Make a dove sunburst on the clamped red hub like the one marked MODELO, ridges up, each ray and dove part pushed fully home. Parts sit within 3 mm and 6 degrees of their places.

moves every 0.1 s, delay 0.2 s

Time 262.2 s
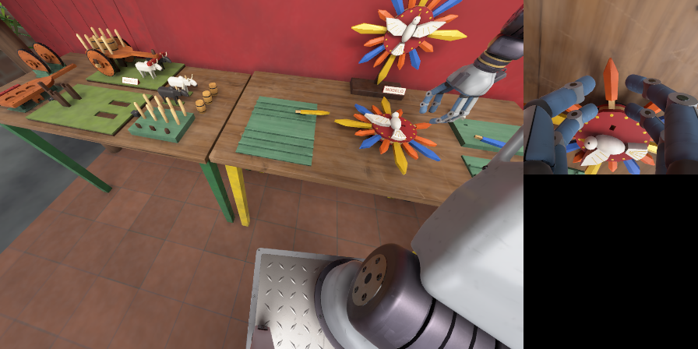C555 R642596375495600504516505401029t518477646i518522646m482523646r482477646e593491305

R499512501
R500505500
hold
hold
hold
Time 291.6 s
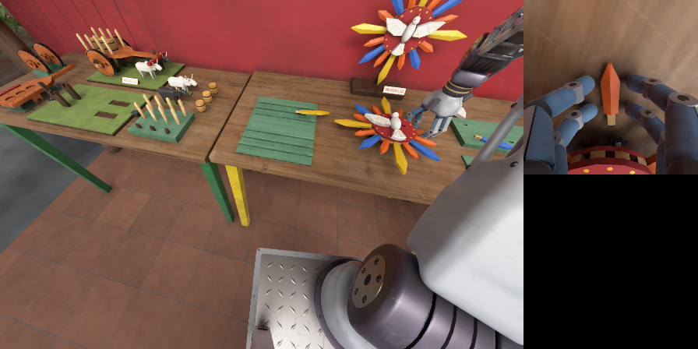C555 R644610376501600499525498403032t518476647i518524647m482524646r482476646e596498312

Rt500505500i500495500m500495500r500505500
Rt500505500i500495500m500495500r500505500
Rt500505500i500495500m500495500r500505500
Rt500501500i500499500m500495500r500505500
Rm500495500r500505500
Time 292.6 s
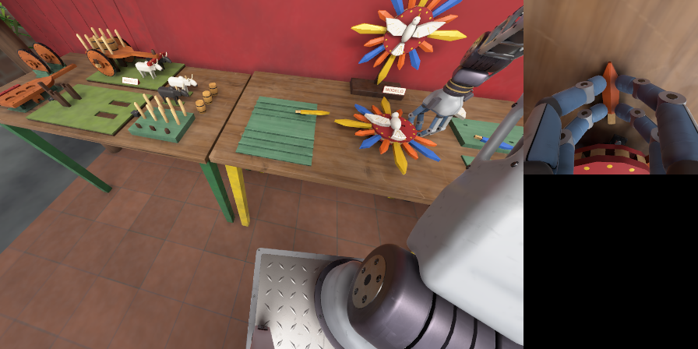C555 R644609376501600499525498403007t518489645i518512645m482511645r482488645e596498312

R502469500501504500500t500505498i500492497m500492497r500509497
R507470499501506500500t500506498i500490496m500491496r500510496
R511479497501508501500t500507497i500489495m500490495r500511495
R507495498501506501500t500508497i500488495m500488495r500512495
R501507499t500509496i500486494m500487494r500514494
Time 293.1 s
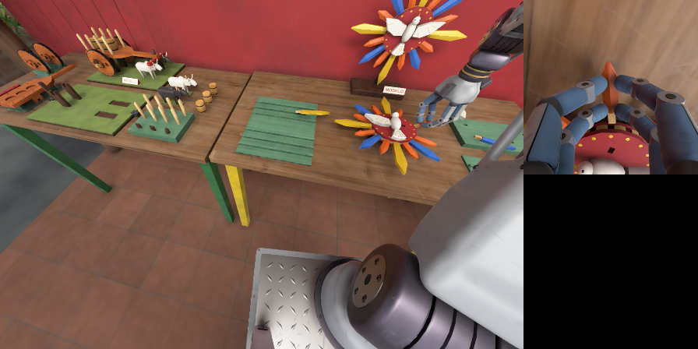C555 R646597376500600500517500401006t518489646i518512646m482511645r482489646e594494308

R498511500m500486494r500515493
R499506500t500510495i500484493m500485493r500516492
Rt500511495i500483492m500483492r500517491
Rt500512494i500481491m500482491r500519491
Rt500513494i500480490m500481491r500520490
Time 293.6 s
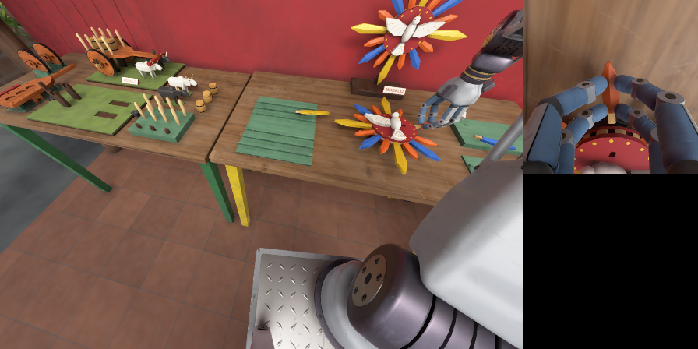C555 R647600376500600500515500401006t518489646i518512646m482511645r482489646e595495308

Rt500514493i500479489m500480490r500521489
R499500500i500478489m500478489r500522489
R495499499500502499500t500515492i500477487m500477488r500523487
R490498499500503498500t500516492i500476487m500476487r500525487
R490498499t500517491i500474486m500475486r500526486
R493499499500501500500t500518491i500473485m500474486r500527485
R495500499t500519490i500472484m500473485r500528484
R496500500i500471483m500472483r500529483
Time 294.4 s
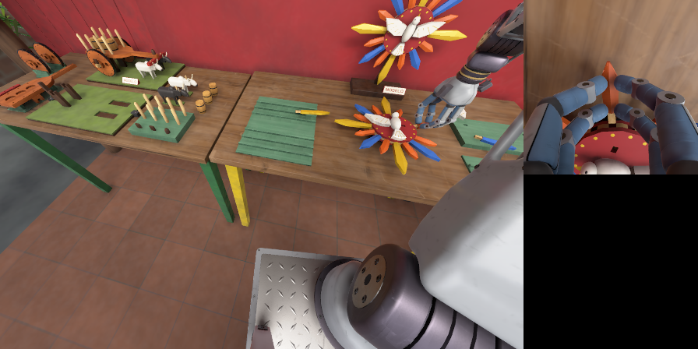C555 R643599375502600500512500401006t518489645i518512646m482511645r482489646e592492307

R497500500t500520489i500470482m500471483r500530482
Rt500521488i500469481m500470482r500531481
Rt500522488i500468480m500469481r500532480
Rt500523487i500467479m500468480r500533479
Ri500466478m500467479r500534478
R497500499500500500500t500524486i500465477m500466478r500535477
R495500499t500525485i500464476m500465477r500536476
R493500499m500464476r500537475
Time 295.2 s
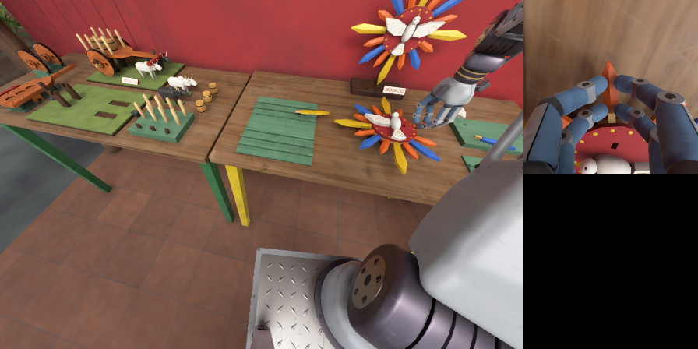C555 R642599375502600500512500401006t518489645i518512646m482511645r482489646e592492307

R492500499t500526484i500462474m500463475r500538474
R492500499t500527483i500461473m500462474r500539473
R492500499i500461472m500461473r500539472
R491500499t500528482i500460471m500460471r500540470
R491500499t500529481i500459470m500460470r500541469
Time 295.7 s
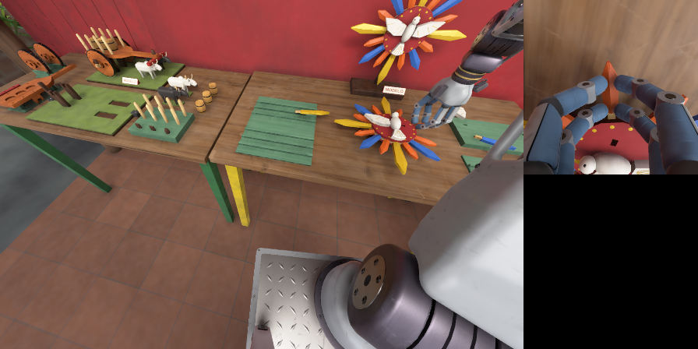C555 R639599375502600501511500401006t518489645i518512646m482511646r482489646e590490307

R491500499
R492500499
hold
hold
R498500499t500526484i500462474m500463474r500538474
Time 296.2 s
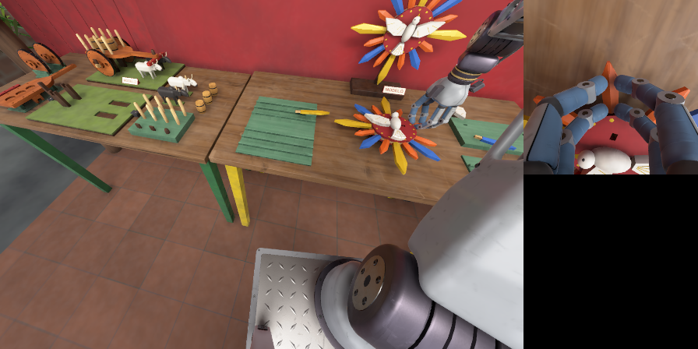C555 R637599374503600501512500401006t518489645i518512646m482511645r482489646e589489306

R500500499t500511493i500480488m500480488r500520488
R500500499t500493500i500503499m500504499r500496499
Rt500486501i500513501m500513501r500487501
R499499500t500485502i500515502m500516502r500485501
R499498500t500490502m500517503r500485502
R500495500t500498501i500505501m500510501r500494501
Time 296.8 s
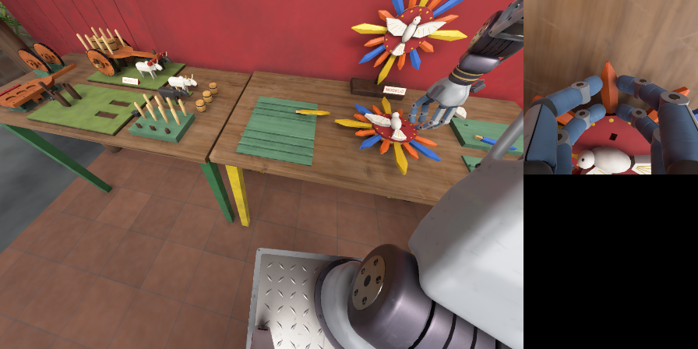C555 R638599374502600500511500401031t518476646i518523646m482522646r482477646e589490306

R500491500i500501500m500501500r500500501
R499481500i500499500m500497500r500503500
R495472502
R479470510498499502500
R462476518496499503500
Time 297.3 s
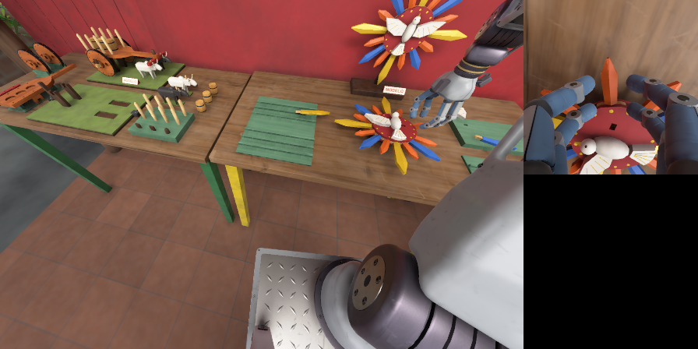C555 R636589375501600500512500401033t518476647i518525647m482525647r482475647e587487304

R451486523495499504500
R448495524495499504500
R447501525495499505500
R446500525495499505500
R447500525495499505500
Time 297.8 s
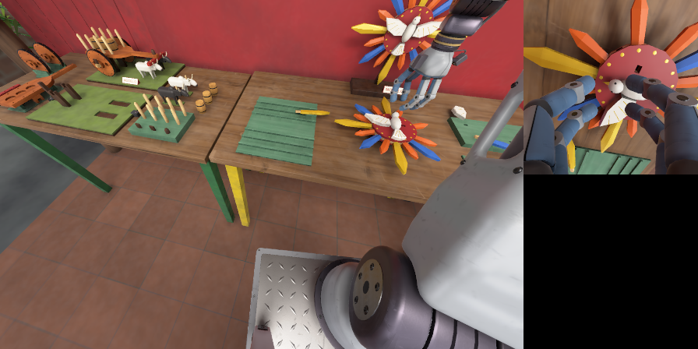C555 R612584386495600492514493401033t518476647i518524647m482525647r482476647e578488311

R447500525496499505500
R447501525496499505500
R447501525495498505500
R447501525495498505500
R447502525495499505500
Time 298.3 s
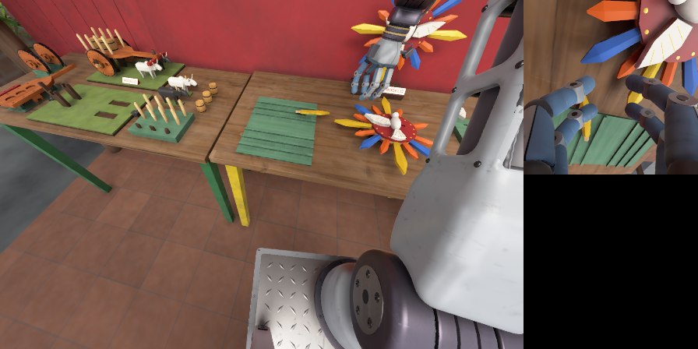C555 R580584400487597482518484403033t518476647i518524647m482525647r482476647e568495322

R447508523496499505500
R452515520497499504500
R467522513498500503500
R484526505
R495518501500500501500
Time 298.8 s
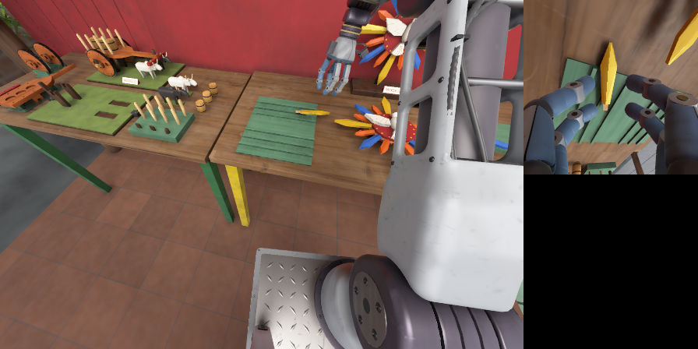C555 R557592410481595476520480404033t518476647i518524647m482525647r482476647e559507334

hold
R500501500
hold
R499500499t500501500i500499500m500499500r500501500
R490501497
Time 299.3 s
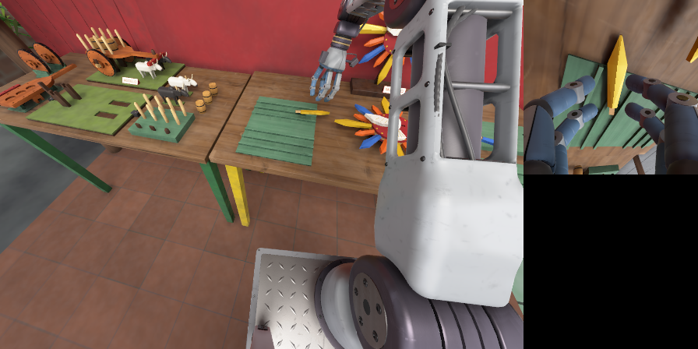C555 R557595410480595476520480404033t518476647i518524647m482525647r482476647e559509335

R480504494501502499500
R469510490501503499500
R464515487501503499500
R471519488501502499500
R483519491
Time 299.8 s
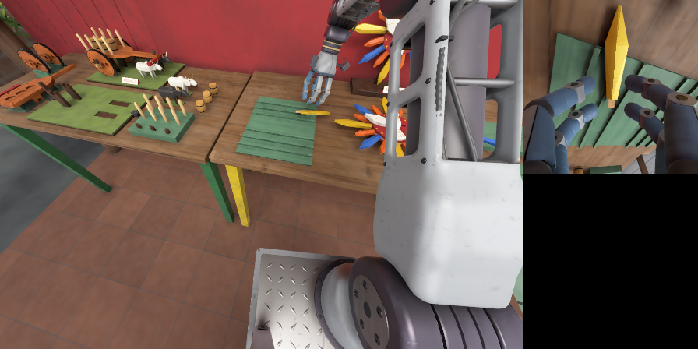C555 R545599406481596477517481403031t518477647i518523647m482524647r482477647e553504332

R492515495
R496509498
R499504499
hold
hold
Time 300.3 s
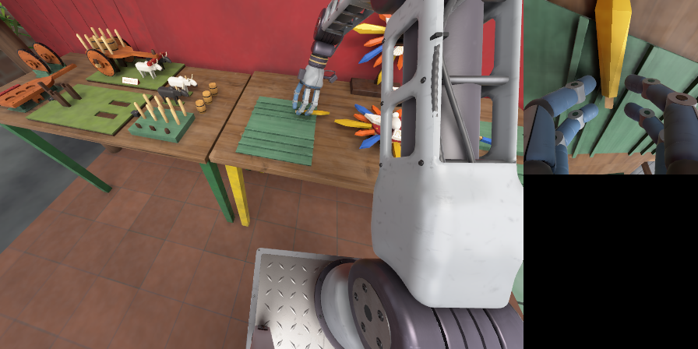C555 R540606403481596478516481403031t518477647i518523647m482524647r482477647e550504332

hold
Rt500504500i500497500m500496500r500504500
Rt500506500i500495500m500494500r500505500
Rt500506500i500495500r500505500
Rt500506500i500495500m500494500r500506500
Rt500506500i500495500m500494500r500506500
Rt500503500i500495500m500494500r500506500
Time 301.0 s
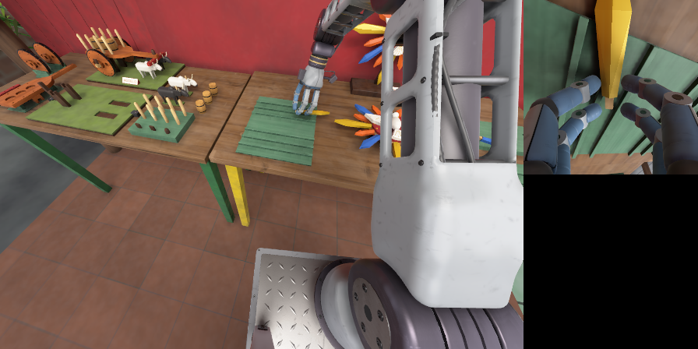C555 R540605403481596478516481403019t518483647i518518647m482518647r482482647e550504332

Rt500500499i500500499m500494500r500506500
Ri500500499m500494500r500506500
Rm500494499r500506499
Rm500497500r500501500
Rt500506499i500492498m500493497r500507497
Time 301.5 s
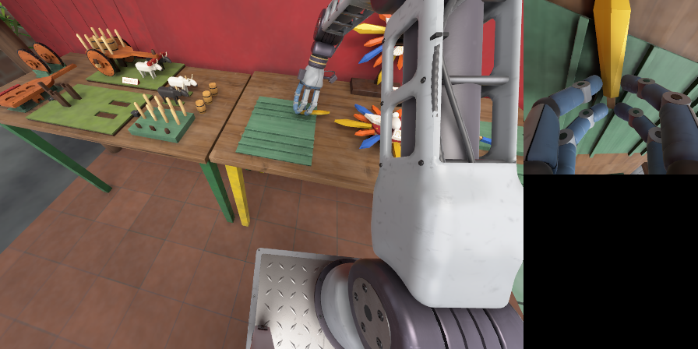C555 R540605403481596478516481403019t518484647i518519647m482510647r482490647e550504332

Rt500510496i500485494m500487493r500513493
Rt500508497i500488496m500491495r500510495
Rt500509497i500487496m500490495r500511495
R503500500t500509496i500487495m500488494r500512494
R508499498i500486495
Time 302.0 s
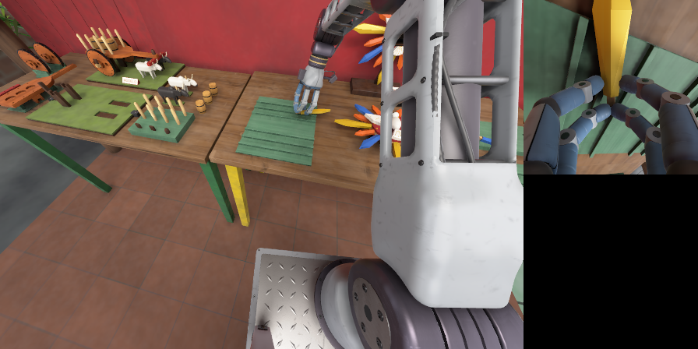C555 R540605403481596478516481403015t518485646i518517646m482507646r482493646e550504332

R514499497t500510496
R518499496r500513493
R520502495t500507497i500488495m500487493r500514493
R520502494t500508497i500488495m500486493r500514493
R517502495t500509496i500486494m500485492r500515492
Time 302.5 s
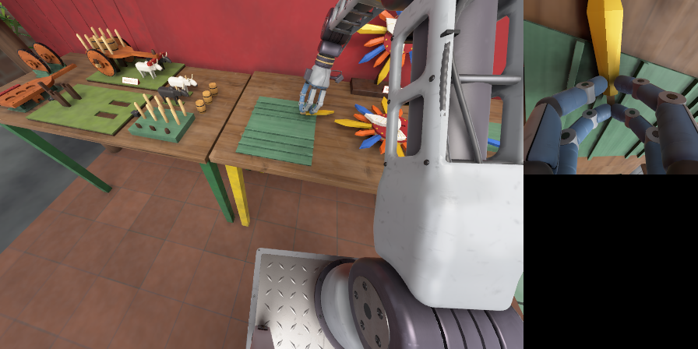C555 R547605402481596479516482403006t518489645i518512645m482505645r482494645e554503331

R512502496
R507502498
hold
hold
hold
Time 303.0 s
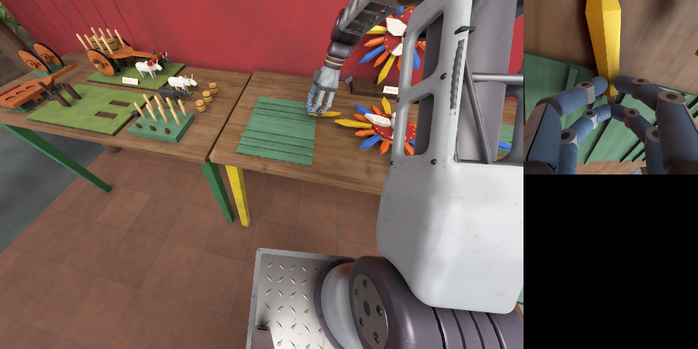C555 R552605401481596479516482403006t518489645i518511645m482505645r482494645e556502330

Rt501507497i500489495m500488494r500512494
Rt501498500i500499499m500501499r500500499
Rt501488501i500510501m500515501r500485501
Rt500485502i500514502m500520502r500480502
Rt500485502i500514502
Rt500493501
